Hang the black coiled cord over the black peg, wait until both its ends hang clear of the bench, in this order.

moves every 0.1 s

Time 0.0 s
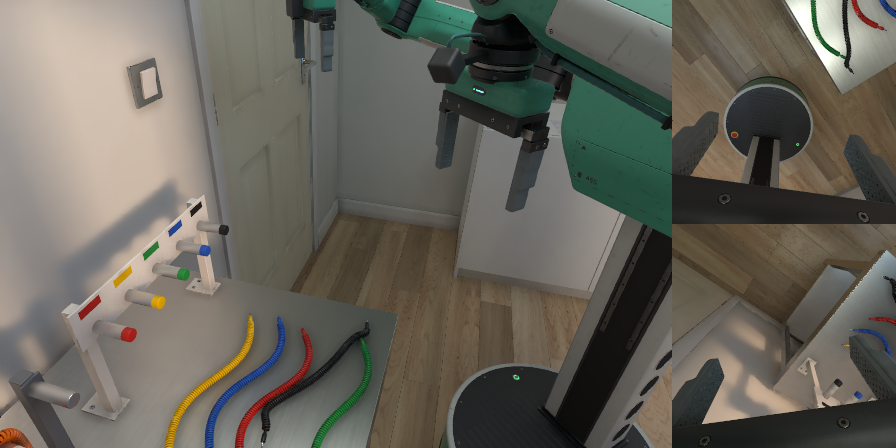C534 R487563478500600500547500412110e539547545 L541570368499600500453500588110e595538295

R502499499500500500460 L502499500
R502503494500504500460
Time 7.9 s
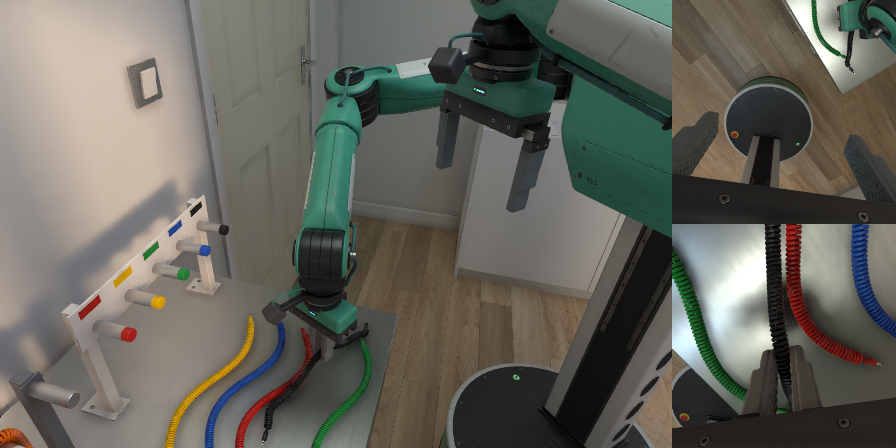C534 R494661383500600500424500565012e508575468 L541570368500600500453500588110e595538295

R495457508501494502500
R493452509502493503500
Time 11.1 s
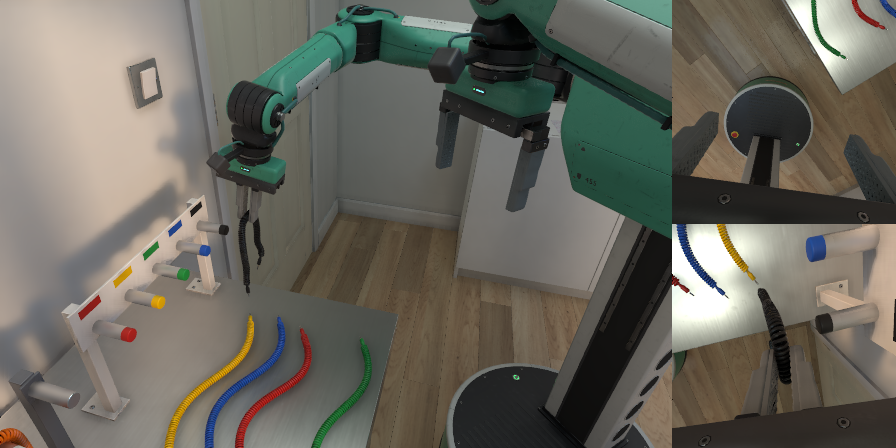C534 R458621427484599505406483529012e512552504 L541570368500600500453500588110e595538295

hold
hold
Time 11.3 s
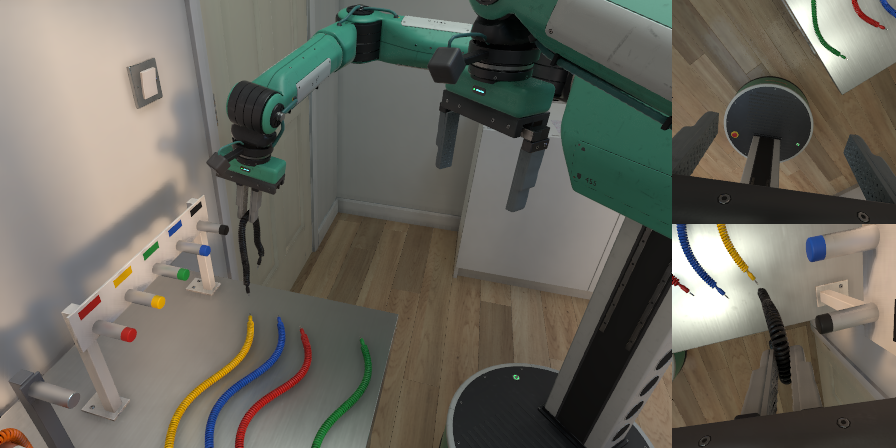C534 R458621427484599505406483529012e512552504 L541570368500600500453500588110e595538295

hold
R501498500
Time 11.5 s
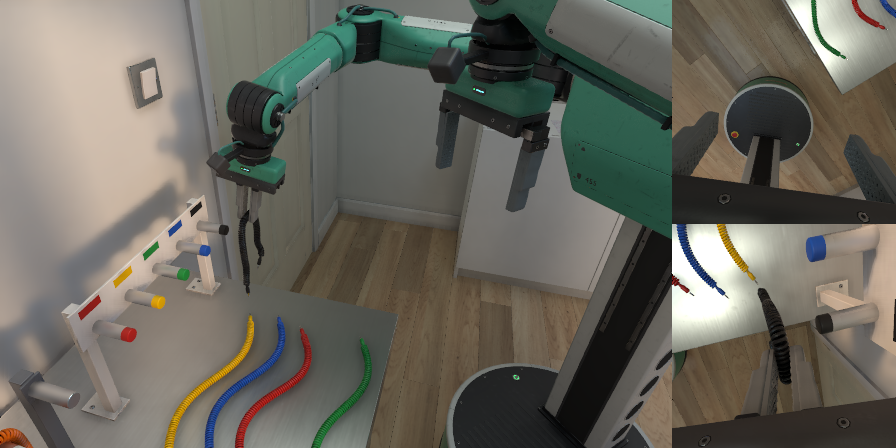C534 R458621427484599505406483529012e512552504 L541570368500600500453500588110e595538295

hold
hold
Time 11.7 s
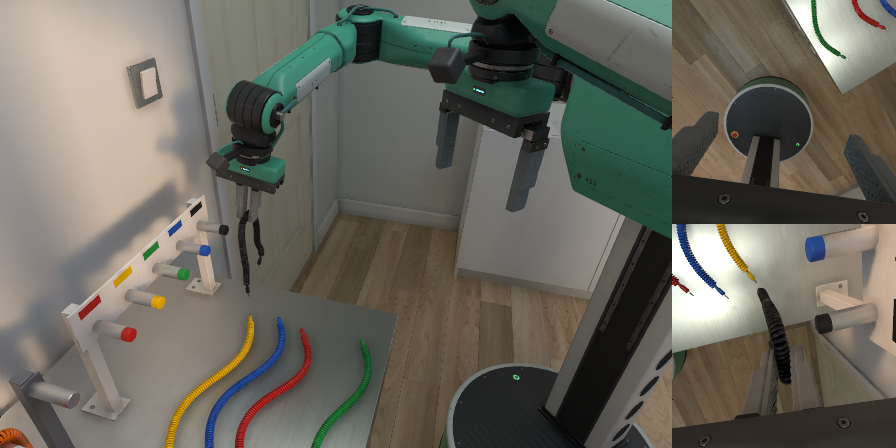C534 R458621427484599505406483529012e512552504 L541570368500600500453500588110e595538295

hold
R495500500
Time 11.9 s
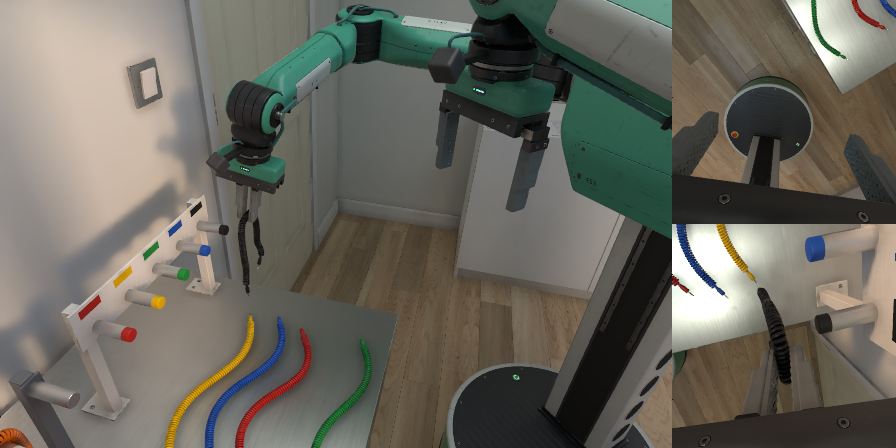C534 R458621427484599505406483529012e512552504 L541570368500600500453500588110e595538295

R488501501500499500500
R481501503
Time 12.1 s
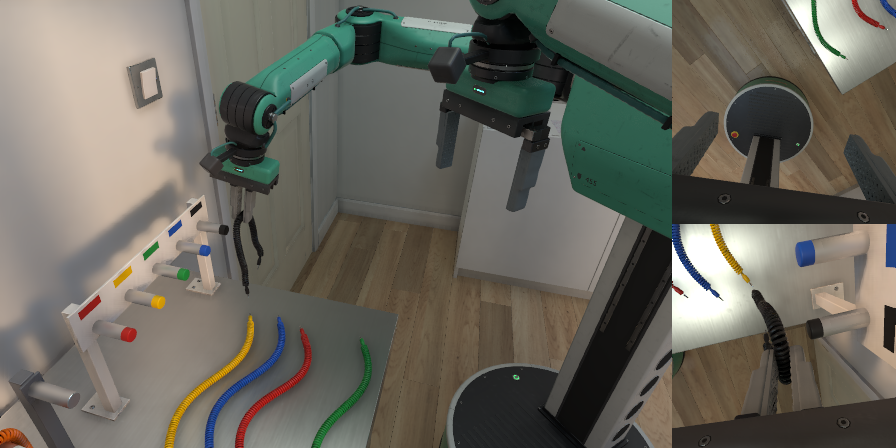C534 R454621427484599505406484528012e512552503 L541570368500600500453500588110e595538295

R477500504500499501500
R475499506
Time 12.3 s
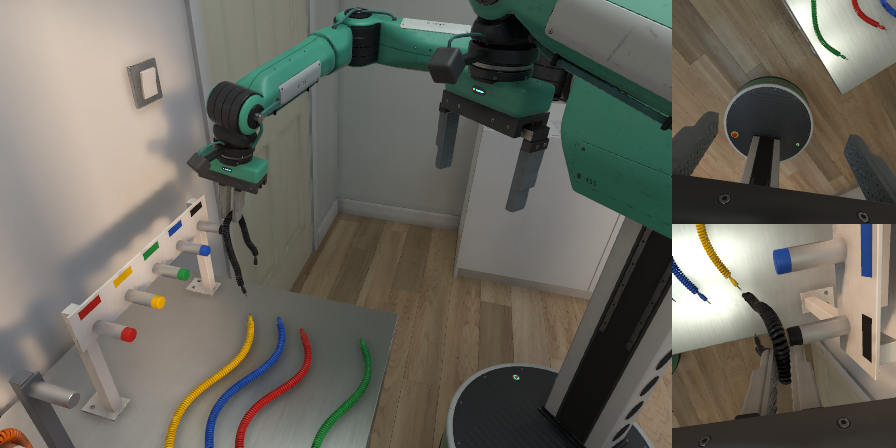C534 R449622428484599505405483528012e511553501 L541570368500600500453500588110e595538295

R476499507
R479502508
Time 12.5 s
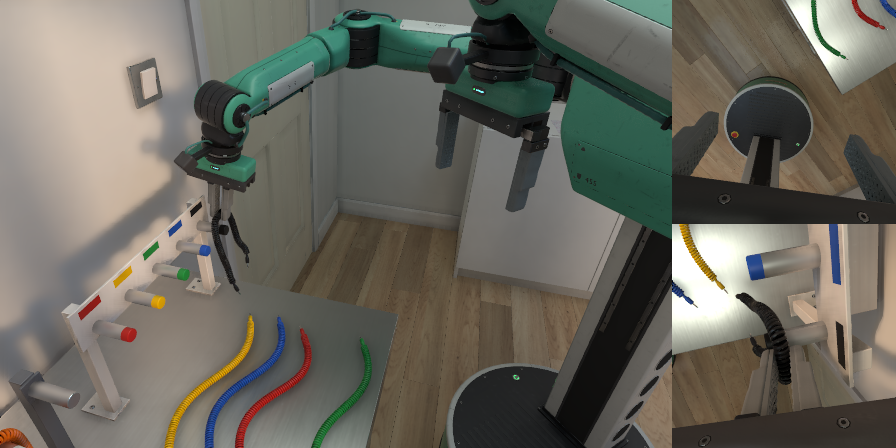C534 R443622430484599505405483528012e511553499 L541570368500600500453500588110e595538295

R485505508
R493507506
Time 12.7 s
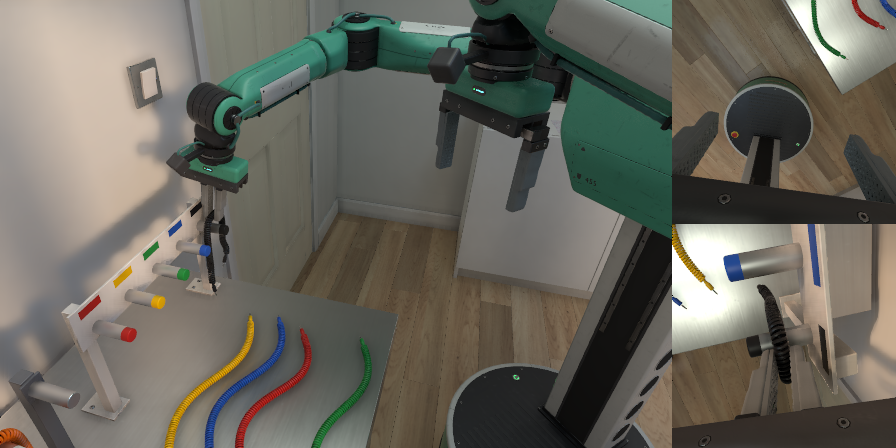C534 R440624432484599505406483528012e510554498 L541570368500600500453500588110e595538295

R499506504
R502503502
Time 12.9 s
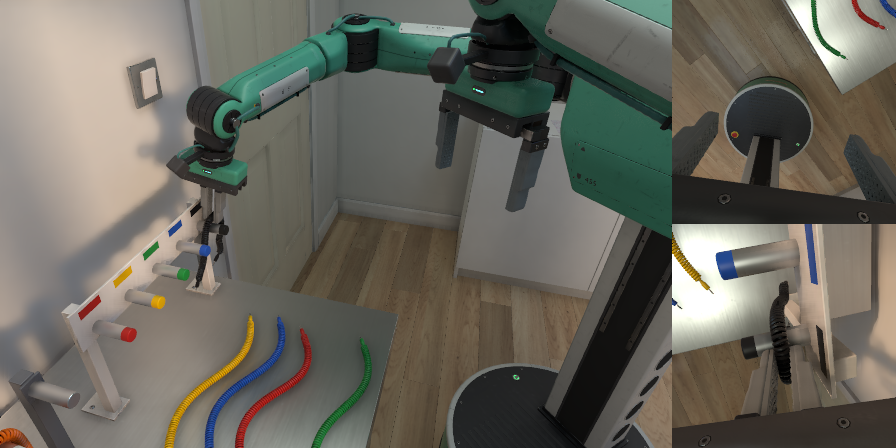C534 R440625433483598505406483528012e510555499 L541570368500600500453500588110e595538295

R502500501
hold
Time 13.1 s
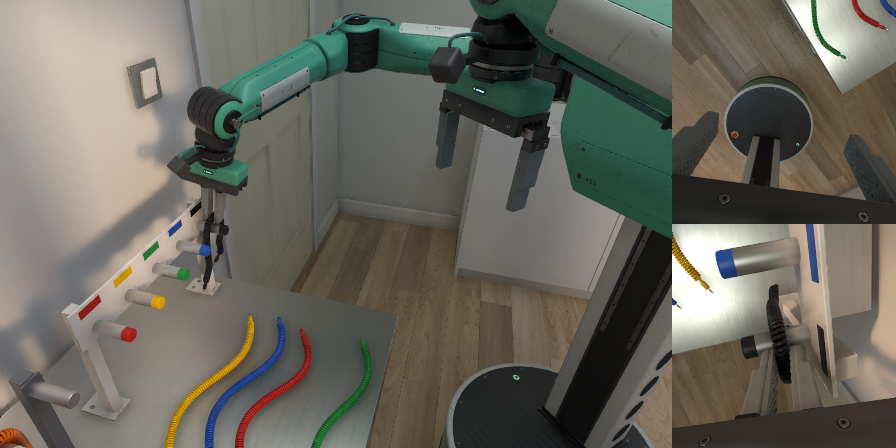C534 R440625433483598505406483528012e510555499 L541570368500600500453500588110e595538295

hold
hold
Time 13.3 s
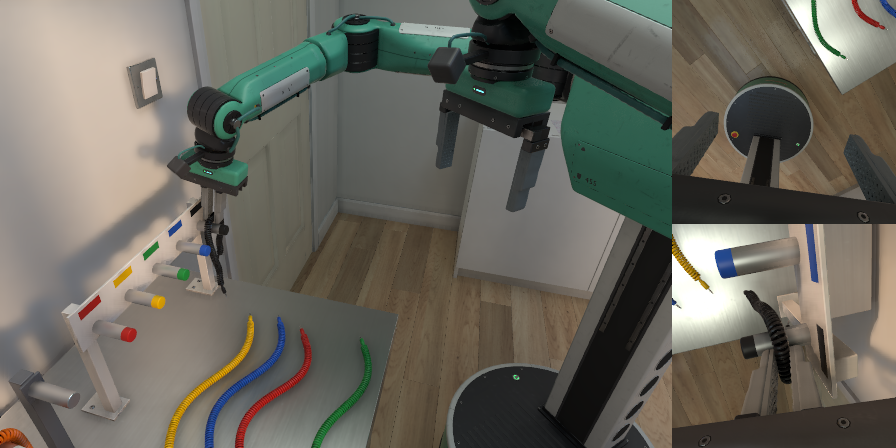C534 R440625433483598505406483528012e510555499 L541570368500600500453500588110e595538295

hold
hold
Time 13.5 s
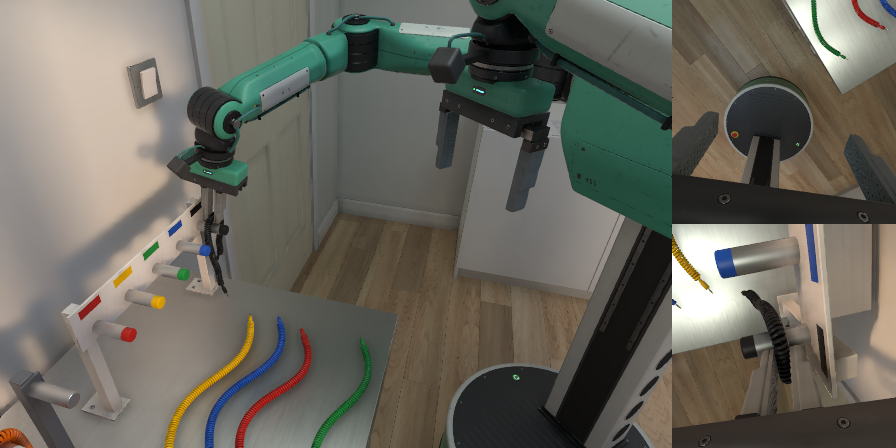C534 R440625433483598505406483528012e510555499 L541570368500600500453500588110e595538295

hold
hold
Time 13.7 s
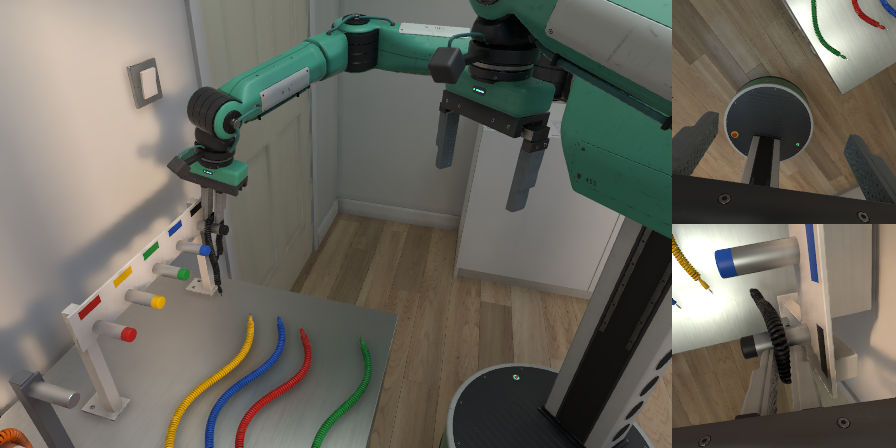C534 R440625433483598505406483528012e510555499 L541570368500600500453500588110e595538295

hold
hold
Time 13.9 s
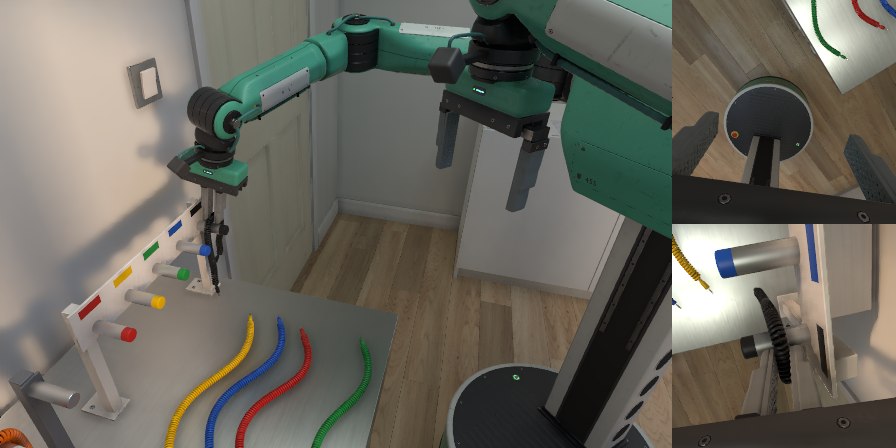C534 R440625433483598505406483528012e510555499 L541570368500600500453500588110e595538295

hold
hold
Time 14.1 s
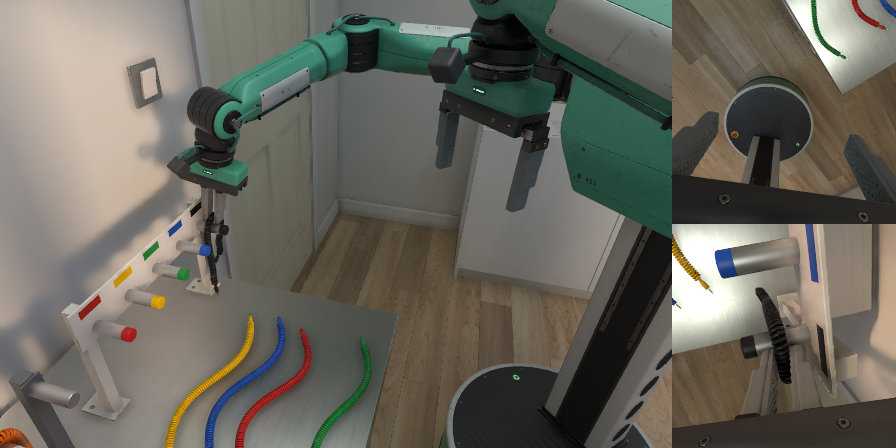C534 R440625433483598505406483528012e510555499 L541570368500600500453500588110e595538295

hold
hold
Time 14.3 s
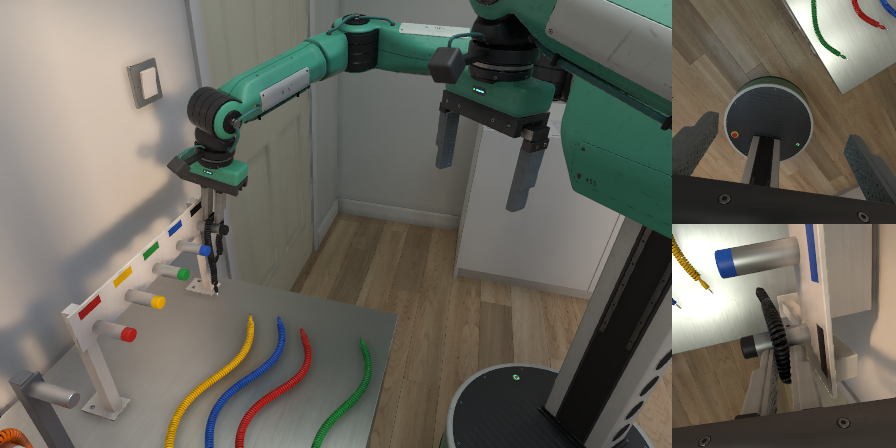C534 R440625433483598505406483528012e510555499 L541570368500600500453500588110e595538295

hold
hold
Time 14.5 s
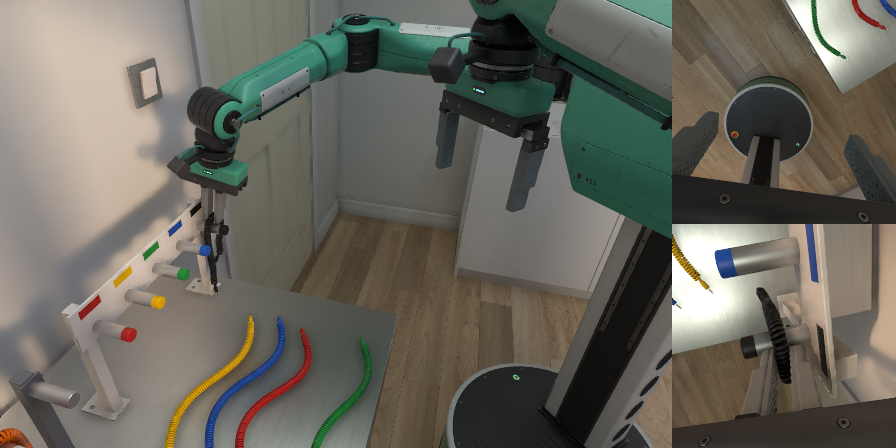C534 R440625433483598505406483528012e510555499 L541570368500600500453500588110e595538295

hold
hold
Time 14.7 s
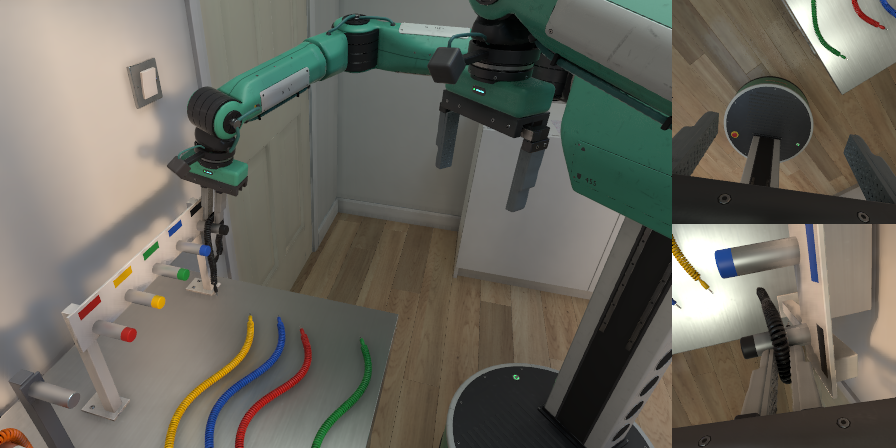C534 R440625433483598505406483528012e510555499 L541570368500600500453500588110e595538295

hold
hold
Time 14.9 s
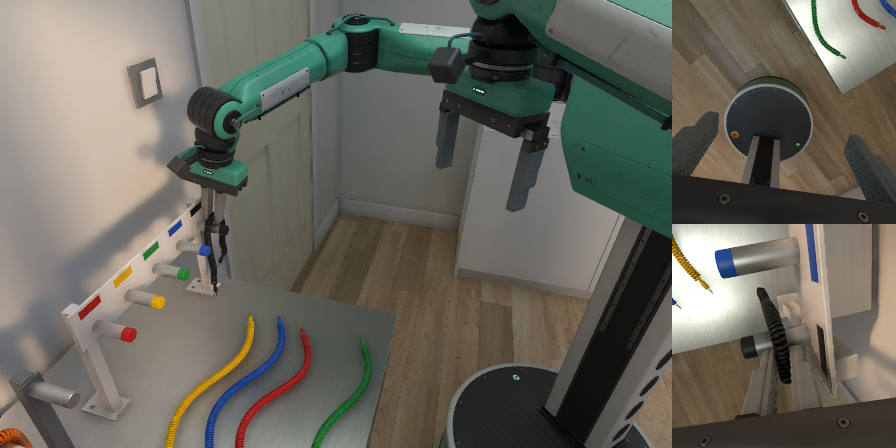C534 R440625433483598505406483528012e510555499 L541570368500600500453500588110e595538295

hold
hold
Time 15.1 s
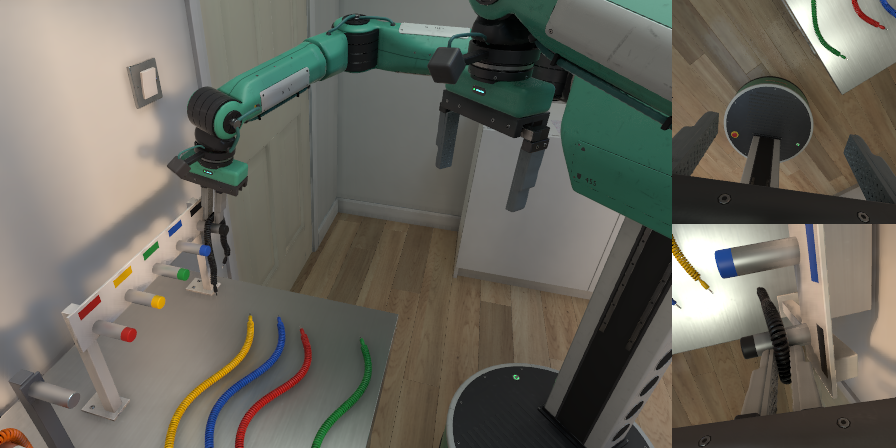C534 R440625433483598505406483528012e510555499 L541570368500600500453500588110e595538295

hold
hold
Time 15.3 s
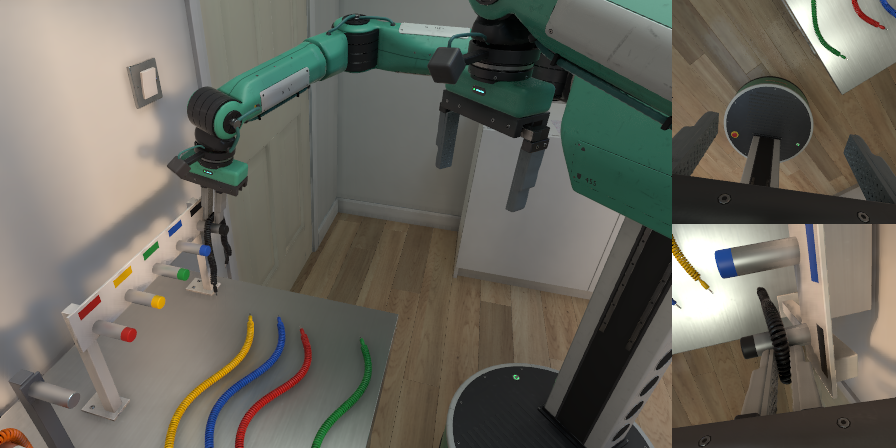C534 R440625433483598505406483528012e510555499 L541570368500600500453500588110e595538295

hold
hold
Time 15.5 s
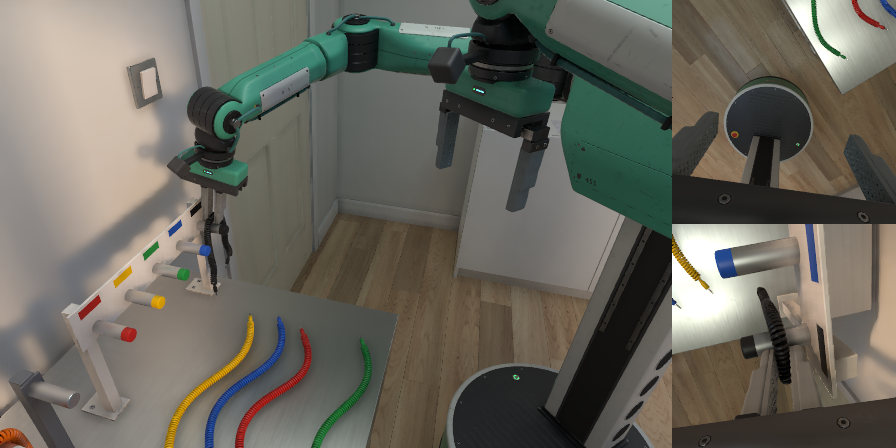C534 R440625433483598505406483528012e510555499 L541570368500600500453500588110e595538295

hold
hold
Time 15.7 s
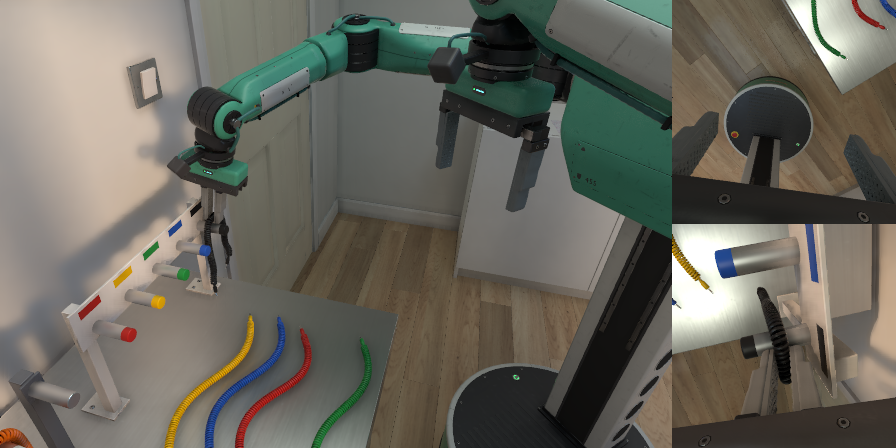C534 R440625433483598505406483528012e510555499 L541570368500600500453500588110e595538295

hold
hold
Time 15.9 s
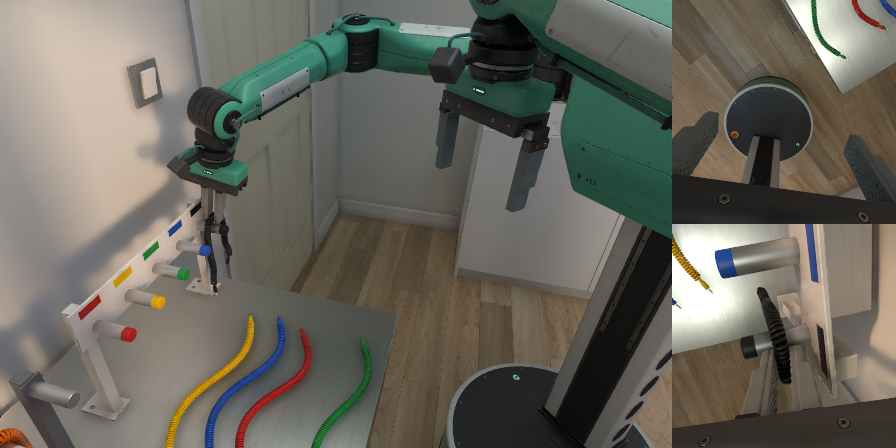C534 R440625433483598505406483528012e510555499 L541570368500600500453500588110e595538295

hold
hold
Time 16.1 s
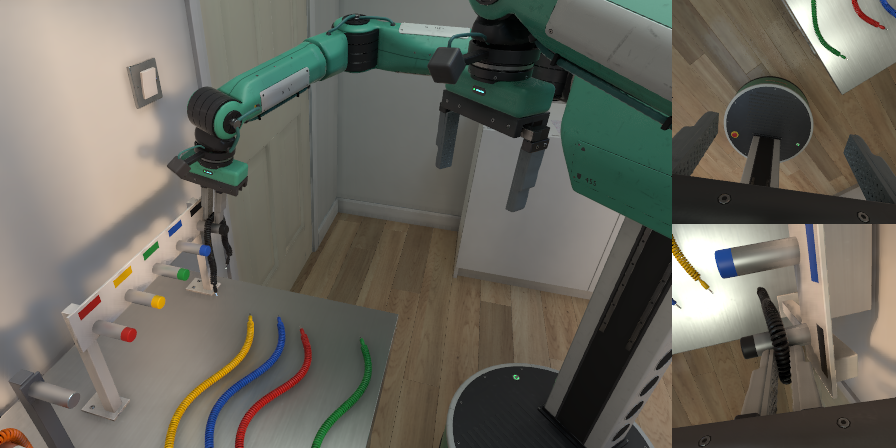C534 R440625433483598505406483528012e510555499 L541570368500600500453500588110e595538295

hold
hold
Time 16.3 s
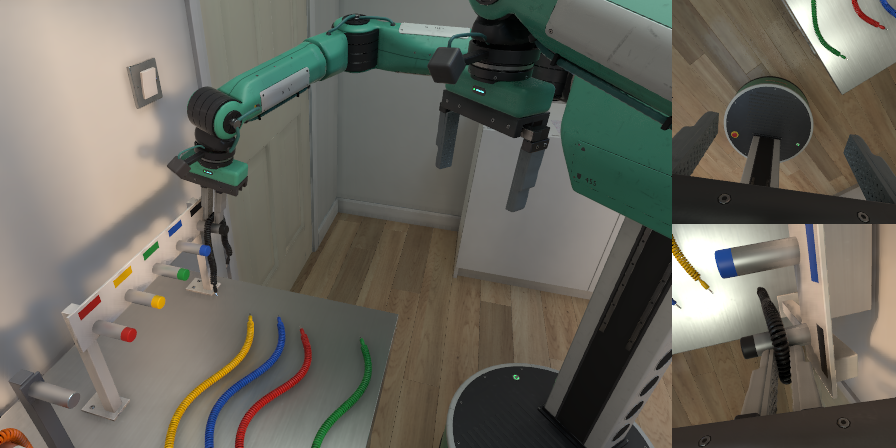C534 R440625433483598505406483528012e510555499 L541570368500600500453500588110e595538295

hold
R501499499500500500512
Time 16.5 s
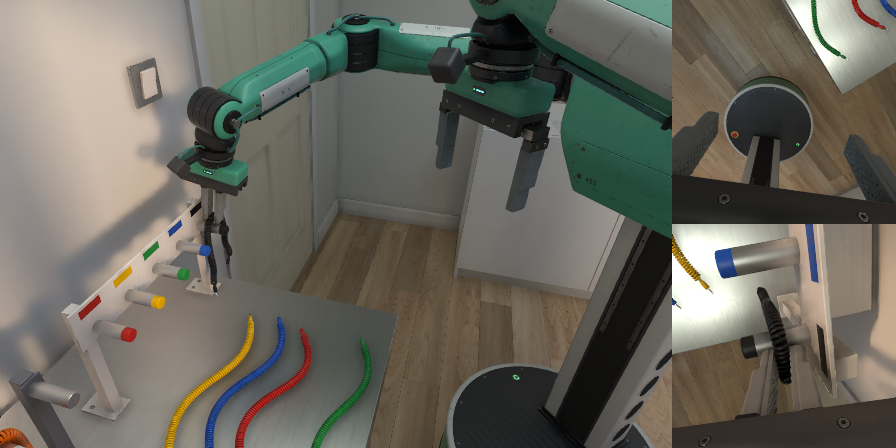C534 R440625433483598505406483528012e510555499 L541570368500600500453500588110e595538295

hold
R503499499
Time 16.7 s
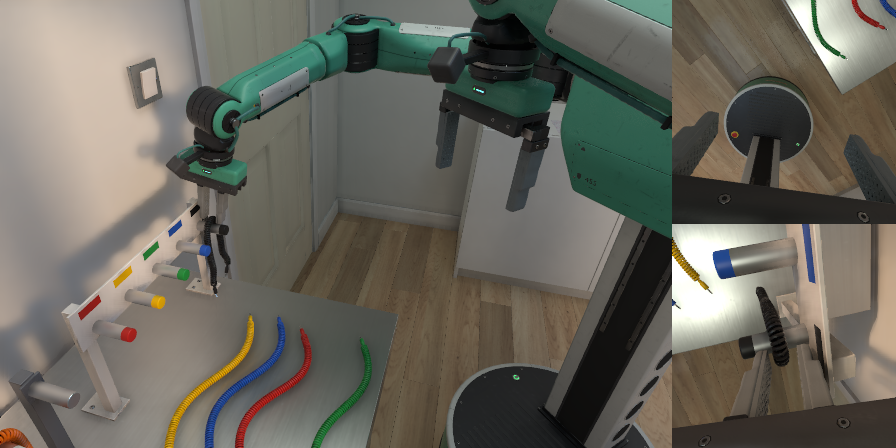C534 R440625433483598505406483528023e510555499 L541570368500600500453500588110e595538295

hold
hold
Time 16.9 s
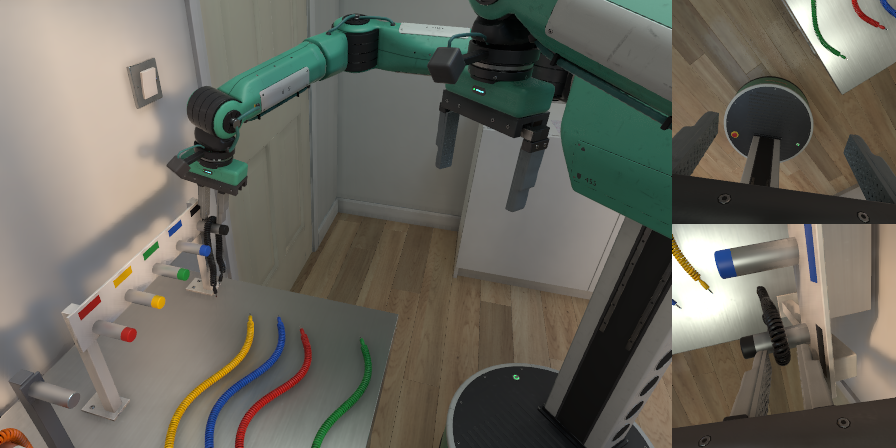C534 R440625433483598505406483528023e510555499 L541570368500600500453500588110e595538295

R503493499
R505485499
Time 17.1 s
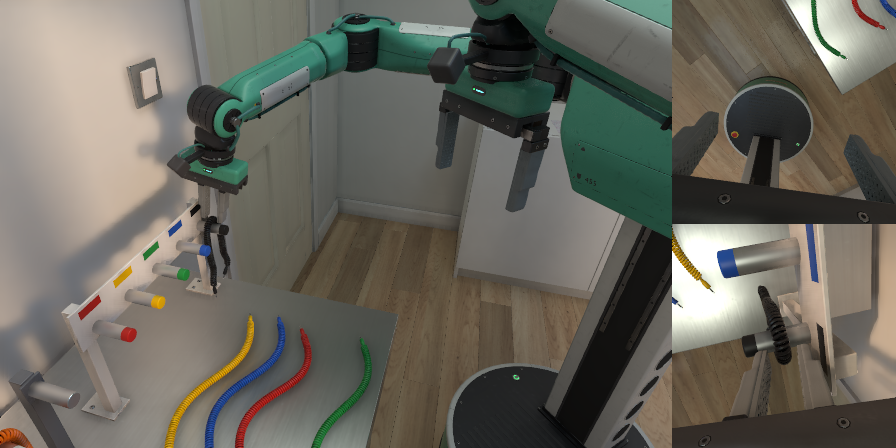C534 R440624432483598505406483528024e510555499 L541570368500600500453500588110e595538295

R508475498
R514470496 L502499500
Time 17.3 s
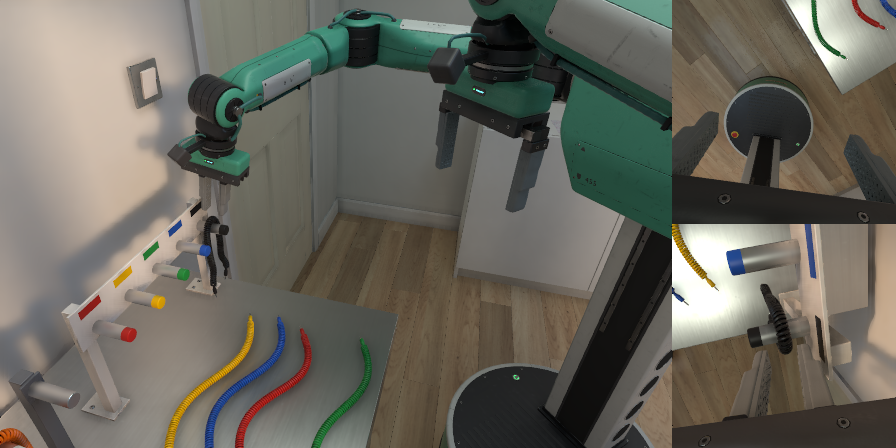C534 R442618432483598505406483528024e511553500 L541570368500600500453500588110e595538295

R525469493
R535473490
